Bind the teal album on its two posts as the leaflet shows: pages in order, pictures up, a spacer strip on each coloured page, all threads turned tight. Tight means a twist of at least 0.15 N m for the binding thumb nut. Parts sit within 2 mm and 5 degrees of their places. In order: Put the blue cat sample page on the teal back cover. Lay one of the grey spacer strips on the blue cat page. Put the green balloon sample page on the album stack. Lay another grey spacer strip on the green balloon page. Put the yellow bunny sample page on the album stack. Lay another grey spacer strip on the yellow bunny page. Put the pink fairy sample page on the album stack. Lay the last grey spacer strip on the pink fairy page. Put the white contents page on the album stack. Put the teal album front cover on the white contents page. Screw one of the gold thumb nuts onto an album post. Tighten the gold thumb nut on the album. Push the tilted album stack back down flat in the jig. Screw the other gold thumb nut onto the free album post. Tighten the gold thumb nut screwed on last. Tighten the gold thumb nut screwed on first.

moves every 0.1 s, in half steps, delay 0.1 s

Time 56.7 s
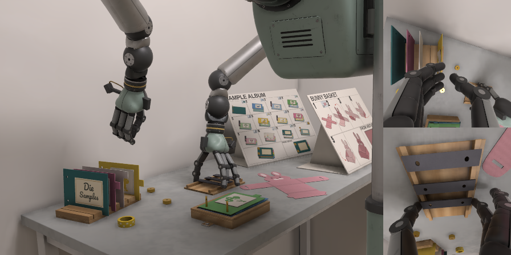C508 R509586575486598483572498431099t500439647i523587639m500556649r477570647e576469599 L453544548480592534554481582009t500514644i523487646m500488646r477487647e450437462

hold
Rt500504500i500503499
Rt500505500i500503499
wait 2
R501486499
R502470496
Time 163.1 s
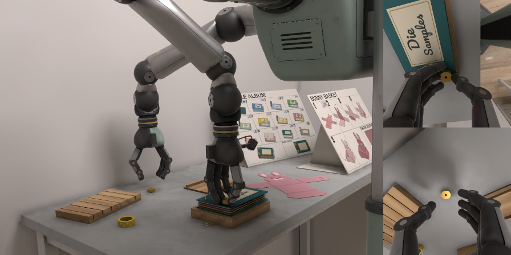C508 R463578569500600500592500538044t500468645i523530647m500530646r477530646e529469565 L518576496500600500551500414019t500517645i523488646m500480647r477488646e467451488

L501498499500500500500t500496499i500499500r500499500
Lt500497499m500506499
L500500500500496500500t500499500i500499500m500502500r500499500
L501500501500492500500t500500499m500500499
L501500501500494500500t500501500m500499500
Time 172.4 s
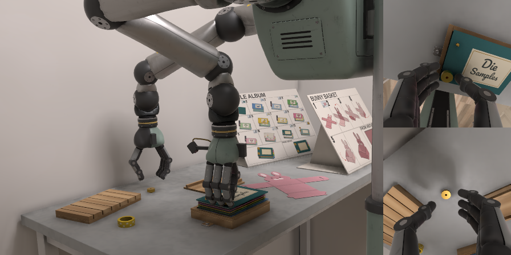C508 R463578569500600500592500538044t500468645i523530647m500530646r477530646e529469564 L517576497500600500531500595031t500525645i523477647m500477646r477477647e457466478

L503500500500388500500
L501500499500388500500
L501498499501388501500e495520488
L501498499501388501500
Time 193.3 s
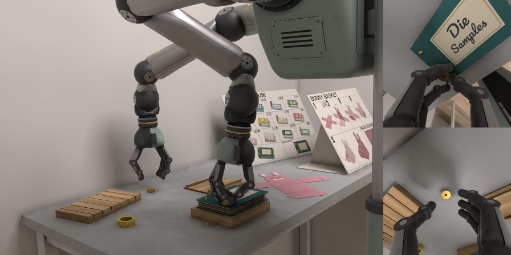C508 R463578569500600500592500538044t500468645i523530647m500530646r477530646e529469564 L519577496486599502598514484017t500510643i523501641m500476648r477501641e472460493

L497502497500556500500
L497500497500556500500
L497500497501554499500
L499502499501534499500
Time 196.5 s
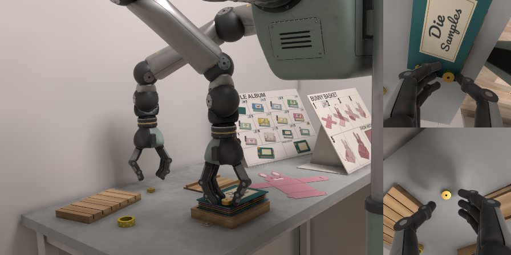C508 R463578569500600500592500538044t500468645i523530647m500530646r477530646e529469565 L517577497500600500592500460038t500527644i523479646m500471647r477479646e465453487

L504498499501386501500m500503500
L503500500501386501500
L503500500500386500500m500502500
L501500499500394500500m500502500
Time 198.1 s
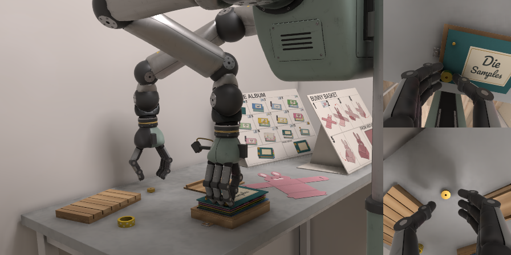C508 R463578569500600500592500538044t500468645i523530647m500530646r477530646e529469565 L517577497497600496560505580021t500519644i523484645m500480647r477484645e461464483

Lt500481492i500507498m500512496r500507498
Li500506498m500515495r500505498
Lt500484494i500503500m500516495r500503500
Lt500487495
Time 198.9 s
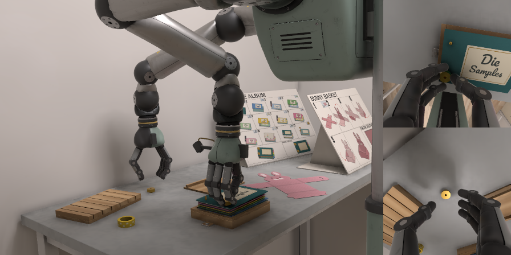C508 R463578569500600500592500538044t500468645i523530647m500530646r477530646e529469565 L518577498495600494564508577018t500514643i523495642m500478647r477495642e464464486

L504498499494514505500m500523492
L504498499494512505500t500480490m500525491
L503498500497518506500t500481491m500526491
L503498497498540504500i500501500m500527490
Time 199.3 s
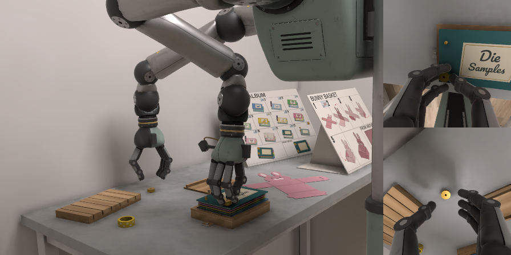C508 R463578569500600500592500538044t500468645i523530647m500530646r477530646e529469565 L519577498490599491572513568017t500511642i523498641m500477648r477498641e468463490

L503498494499564501500
L503498494500576500500e515478513
L502498493500578500500
L503500492500576500500i500501500m500529489r500501500e493508496
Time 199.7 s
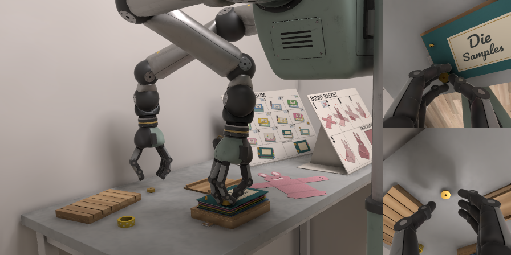C508 R463578569500600500592500538044t500468645i523530647m500530646r477530646e529469564 L519577498486599497596514523016t500511642i523499641m500477648r477498641e472460494

L502500487500572500500e485516487
L500500489500544500500t500483491m500530488r500502500e489508491
L500500492499516501500e496500498
L499500493
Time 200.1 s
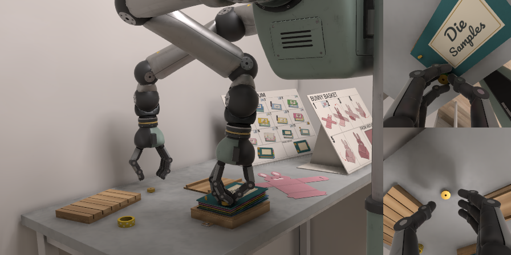C508 R463578569500600500592500538044t500468645i523530647m500530646r477530646e529469564 L519577497486599502598514490015t500509642i523499641m500477648r477501640e471462493

hold
hold
L500500492499524499500
L500500489499548499500t500484493m500531487r500499501
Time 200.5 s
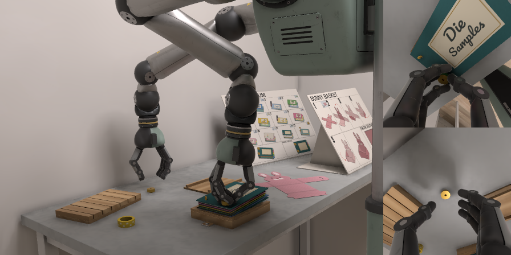C508 R463578569500600500592500538044t500468645i523530647m500530646r477530646e528469564 L519577497486599502598514483015t500509642i523499641m500477648r477502640e471461493

L499500487500556500500
L499500487500558500500
L498502486499558501500i500502500m500532486
L495502486499558501500
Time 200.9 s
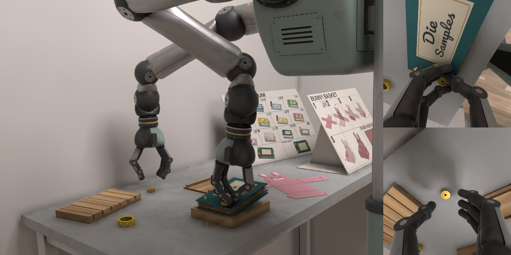C508 R463578569500600500592500538044t500468645i523530647m500530646r477530646e529469564 L520577497489599509582514444009t500506641i523500641m500479648r477506638e471459492

L495502486499558501500t500487494i500503499m500532485
L492502486497556500500t500482490i500502500m500522493r500495504
L491504484497548500500t500482489m500516495r500496503
L491506484499542501500i500502501m500516495e486492488
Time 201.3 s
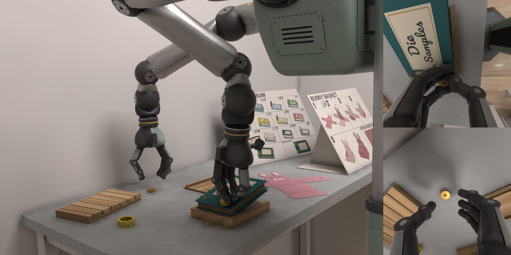C508 R463578569500600500592500538044t500468645i523530647m500530646r477530646e528469564 L521576496494599513553514416000t500501640i523502640m500487646r477506638e468457490

L489506488499536501500t500485491e533448524
L488506492497522503500t500487492e543444531
Le521474513
hold
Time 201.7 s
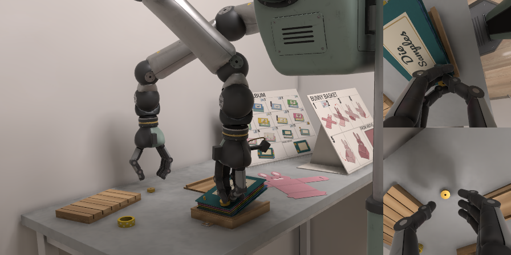C508 R464578569500600500592500538044t500468645i523530647m500530646r477530646e528469564 L521576495495599513537514408000t500499639i523503641m500488646r477505639e474449494

hold
hold
hold
hold
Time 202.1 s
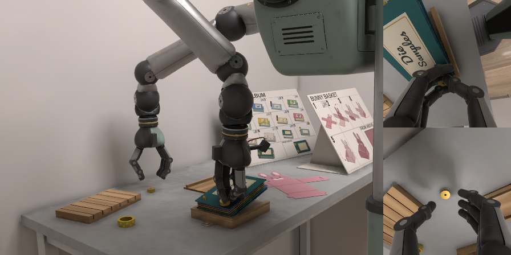C508 R463578569500600500592500538044t500468645i523530647m500530646r477530646e528469564 L521576495496599513537514408000t500499639i523504641m500488646r477505639e474448494

L490504495497494500500
L492502494496490498500t500495496i500495502m500511496r500493504e483510488
L490502495494494500500t500511502i500483504m500499499r500482506e477508484
L489504494493496498500t500523505i500477505m500491500r500474507e482500487
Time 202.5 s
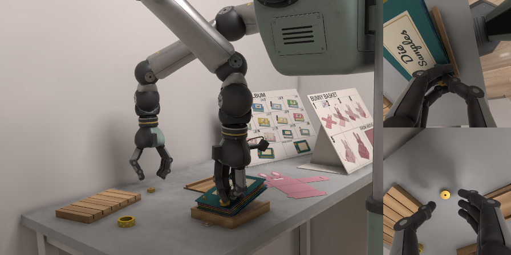C508 R463578569500600500592500538044t500468645i523530647m500530646r477530646e528469564 L520576495497599511540511409000t500500639i523499642m500488646r477503640e472449493

L488506492490498498500t500524506i500477505m500489501r500474507e503480500
L483506497490498498500i500480504m500490500r500473507e519466509
L479508501492498500500i500478504m500493500r500472507e525466512
L476508503493490501500i500478504m500494500r500470507e514480506
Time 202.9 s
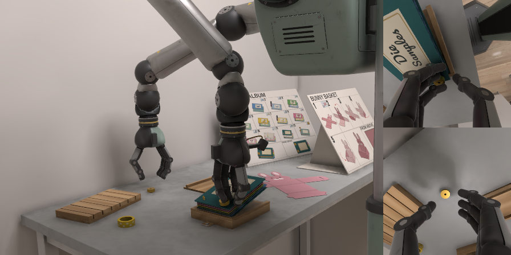C508 R464578569500600500592500538044t500468645i523530647m500530646r477530646e528469564 L521576493500600505540504408026t500521645i523488643m500478646r477493641e474445494

L474508505494458500500i500477505r500468507e471518481
L472510505496422501500i500477505m500497501r500467507e439546461
L469512502497402503500i500476506r500467507e435562454
L466514496497394506500i500476506m500498500r500467507e438574451
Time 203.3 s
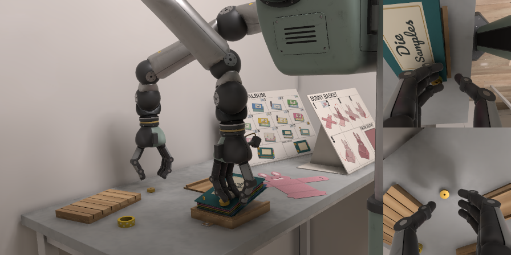C508 R464578569500600500592500538044t500468645i523530647m500530646r477530646e528469563 L522575494503600501570499428030t500524645i523483643m500477647r477486641e471446491

L468516486494392505500i500477506r500469507e455566460
L470520479494392505500m500492501r500472505
L478522474494392503500i500483505
L487522471492392500500t500496499i500491502m500491504r500496499
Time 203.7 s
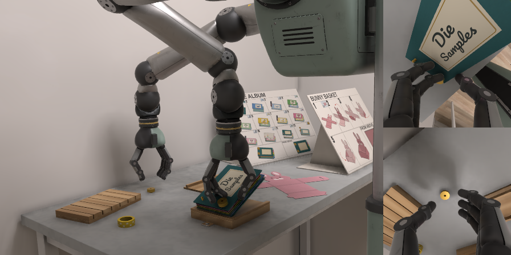C508 R463578569500600500592500538044t500468645i523530647m500530646r477530646e528469564 L519574497500600503600500497025t500528646i523463648m500486643r477455649e461456484

L496520484496392498500t500489497i500509498m500497503r500512497
L495518494497392500500i500513497m500495504r500516497
L490512504499392501500t500491498i500512497m500494503r500513498e489528483
L484506509500390503500m500495502e486518483
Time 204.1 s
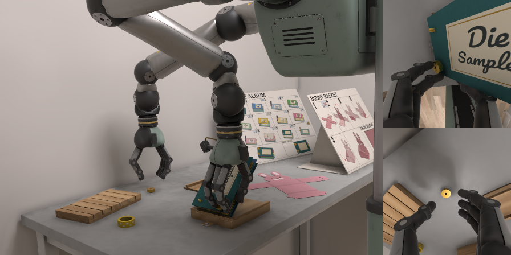C508 R463577568500600500592500538044t500468645i523530647m500530646r477530646e528469564 L521576492502600500567499575024t500524644i523469646m500483645r477466646e458465479

L477508511500392503500t500491498i500504499m500498500r500504500e487518480
L470510512500396503500t500492498m500499500r500503500
L466510513498430504500i500503500m500501500r500503500
L469514510497468503500t500513505i500505501m500495501r500508501
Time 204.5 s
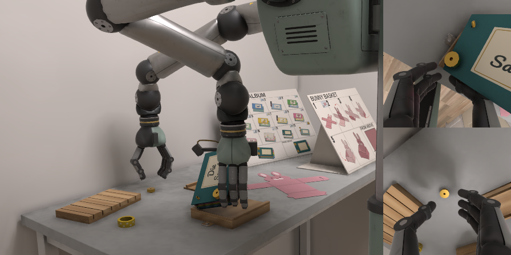C508 R464578568500600500592500538044t500468645i523530647m500530646r477530646e528469563 L522575492501600502511498599011t500511640i523472646m500482645r477470646e457467478

Lt500518506
Lt500521507
Lt500523507
Lt500525507
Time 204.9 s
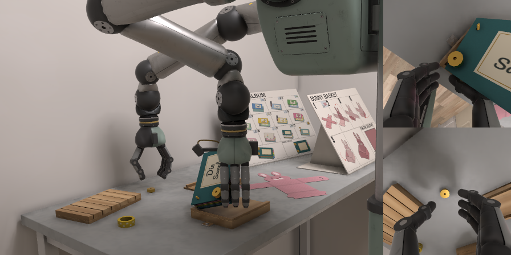C508 R464578569500600500592500538044t500468645i523530647m500530646r477530646e528469563 L522575492501600502510498600018t500512641i523476646m500477646r477477647e457468478

Lt500527506
L465514516t500529506
Lt500530506
Lt500532505
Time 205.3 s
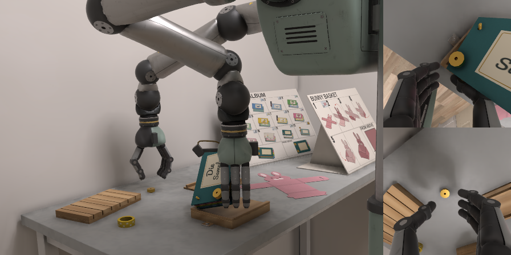C508 R464577568500600500592500538044t500468645i523530647m500530646r477530646e528469563 L522575491501600501509499600021t500516642i523477646m500477646r477477647e457468478

Lt500533505
Lt500534505
Lt500535504
Lt500535504
